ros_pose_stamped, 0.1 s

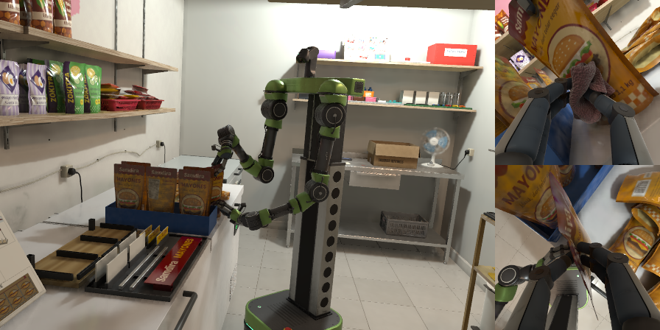R 469 -175 1080, 42 1 -91, 3 -100 0, 0, tips 0 -5 147, 12 8 147, -12 9 148. L 468 -138 913, 51 -79 33, -45 -58 -68, 1, tips 0 12 145, 12 -6 147, -12 -6 147. Base. Camera 1458 1575 1477, -55 -82 -17, -83 55 6
right_pose: {position: {x: 0.4686, y: -0.1753, z: 1.0803}, orientation: {x: -0.976, y: -0.015, z: -0.218, w: 0.002}}
right_gripper: {position: 0.0000}
right_thumb: {thumb_x: 0.0000, thumb_y: -0.0052, thumb_z: 0.1466}
right_index: {index_x: 0.0115, index_y: 0.0078, index_z: 0.1472}
right_middle: {middle_x: -0.0115, middle_y: 0.0088, middle_z: 0.1483}
left_pose: {position: {x: 0.4681, y: -0.1376, z: 0.9133}, orientation: {x: 0.359, y: -0.452, z: 0.813, w: 0.078}}
left_gripper: {position: 0.0008}
left_thumb: {thumb_x: 0.0000, thumb_y: 0.0123, thumb_z: 0.1449}
left_index: {index_x: 0.0115, index_y: -0.0057, index_z: 0.1469}
left_middle: {middle_x: -0.0115, middle_y: -0.0055, middle_z: 0.1468}
base: {forward: 0.0000, left: 0.0000, turn_left: 0.000}

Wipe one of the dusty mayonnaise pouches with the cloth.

right_pose: {position: {x: 0.4682, y: -0.1754, z: 1.0803}, orientation: {x: -0.976, y: -0.015, z: -0.217, w: 0.002}}
right_thumb: {thumb_x: 0.0000, thumb_y: 0.0162, thumb_z: 0.1352}
right_index: {index_x: 0.0115, index_y: -0.0091, index_z: 0.1405}
right_middle: {middle_x: -0.0115, middle_y: -0.0091, middle_z: 0.1399}
left_pose: {position: {x: 0.4797, y: -0.1421, z: 0.9628}, orientation: {x: 0.351, y: -0.465, z: 0.807, w: 0.102}}
left_gripper: {position: 0.0000}
left_thumb: {thumb_x: 0.0000, thumb_y: -0.0103, thumb_z: 0.1338}
left_index: {index_x: 0.0115, index_y: 0.0132, index_z: 0.1369}
left_middle: {middle_x: -0.0115, middle_y: 0.0129, middle_z: 0.1381}
base: {forward: 0.0001, left: -0.0001, turn_left: 0.000}
